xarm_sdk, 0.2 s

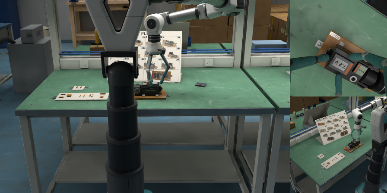R 367 -114 876, -1 0 -100, -6 100 0, 48, tips 0 -30 199, 27 16 199, -26 15 199. Base. Camera -1212 -199 1398, 93 8 -35, 8 -100 -2
arm.set_servo_cartesian([366.8, -114.4, 875.7, -179.9, -0.6, -176.5])
arm.set_gripper_position(235)
arm.move_thumb(0.0, -29.7, 198.8)
arm.move_index(27.3, 15.8, 199.5)
arm.move_middle(-26.3, 15.2, 199.0)
base.move(0.0, 0.0, 0.0)

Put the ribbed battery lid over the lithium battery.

arm.set_servo_cartesian([366.8, -114.4, 876.1, -179.9, -0.6, -176.5])
arm.set_gripper_position(260)
arm.move_thumb(0.0, -32.9, 199.5)
arm.move_index(28.1, 16.4, 199.4)
arm.move_middle(-28.9, 17.1, 199.1)
base.move(0.0, -0.1, 0.0)
